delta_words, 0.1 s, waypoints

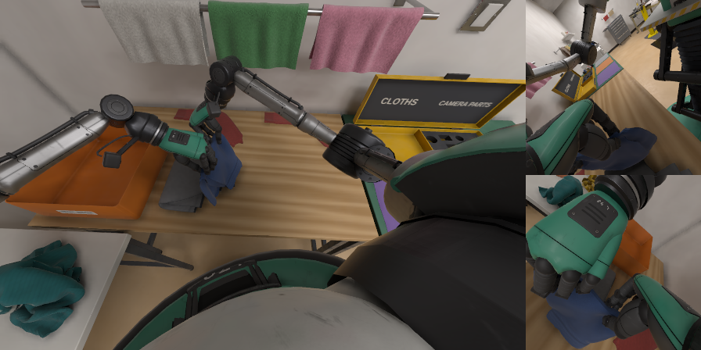R -153 411 395, 14 99 -2, -99 14 5, 7, tips 16 27 125, 26 49 125, 6 51 126, -13 49 122, -28 49 110. L -154 407 276, 14 99 0, -99 14 4, 3, tips 11 -34 124, 17 -52 126, 5 -53 125, -13 -49 122, -27 -49 109. Base. Head -22 54. Camera 572, 2 84 54, 100 -2 0

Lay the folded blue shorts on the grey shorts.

R left 21 down 16 ccw 1 close 7t502531489i492486494m499491495r500499499 L left 21 down 16 away 1 cw 1 close 3t507472489i503517493m500507496r501503498l500499500 B500500500 E501500
